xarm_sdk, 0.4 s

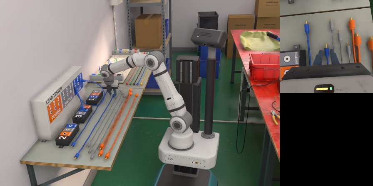R -137 -523 27, -42 -5 -91, -13 99 1, 25. Base. Camera 1663 315 897, -86 -31 -41, -31 95 -5
arm.set_servo_cartesian([-137.2, -523.0, 27.5, 179.5, -25.1, -172.2])
arm.set_gripper_position(195)
base.move(0.0, 0.0, 0.0)

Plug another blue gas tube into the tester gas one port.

arm.set_servo_cartesian([-138.1, -523.2, 12.0, 179.5, -25.1, -172.1])
base.move(-0.1, 0.0, 0.0)
